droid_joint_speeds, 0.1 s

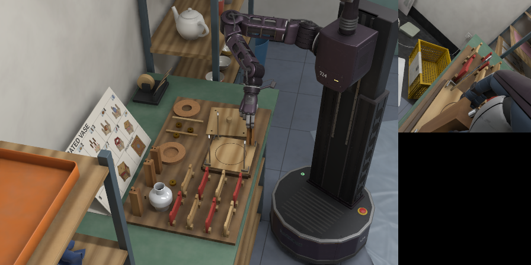R joints 105 59 -117 131 54 -47 57, 442 -124 159, 2 3 -100, 86 50 3, 25, tips 13 20 105, 20 57 106, 5 58 105, -9 36 47, -19 35 43. Torso joints 681. Base. Camera 1597 851 1468, -50 -55 -67, -72 69 -4

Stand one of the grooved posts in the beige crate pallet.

[-0.11, -0.01, 0.00, 0.01, -0.15, 0.01, 0.08, 0.88, 0.000, 0.000, 0.000, 0.000, 0.000, 0.000, 0.000, 0.000, 0.000, 0.000, 0.000, 0.000, 0.000, 0.000, 0.000, -0.001, 0.000, 0.000, 0.00]
